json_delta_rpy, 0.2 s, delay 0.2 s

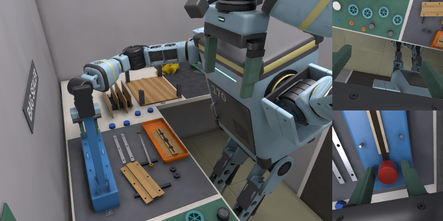R 594 -244 923, 0 0 -100, 100 1 0, 43. L 335 289 1344, 0 0 -100, 0 -100 0, 110. Base. Camera 592 634 1529, -31 -79 -53, -93 37 -1

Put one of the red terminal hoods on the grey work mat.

{"right": {"position": {"x": -0.2, "y": 0.0, "z": 1.1}, "grip": 0.00}}
